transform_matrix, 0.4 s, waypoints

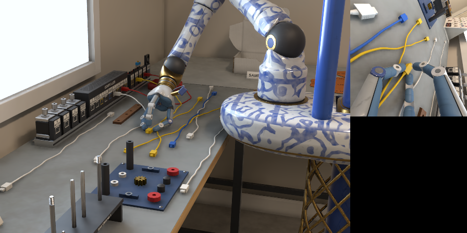R 433 102 18, 5 82 -57, 88 23 41, 19, tips 0 -15 145, 16 9 147, -15 11 146. Base. Camera -40 1513 527, 26 -92 -31, -96 -28 2
matrix: -0.470 0.881 0.050 0.433 0.524 0.233 0.819 0.102 0.710 0.411 -0.572 0.018; gripper: 0.019; thumb: 0.000 -0.015 0.145; index: 0.016 0.009 0.147; middle: -0.015 0.011 0.146
base: 0.000 0.000 0.000

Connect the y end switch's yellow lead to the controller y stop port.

matrix: -0.472 0.880 0.053 0.434 0.527 0.233 0.817 0.102 0.707 0.414 -0.574 0.013; gripper: 0.000; thumb: 0.000 -0.009 0.143; index: 0.004 0.003 0.141; middle: -0.004 0.002 0.141
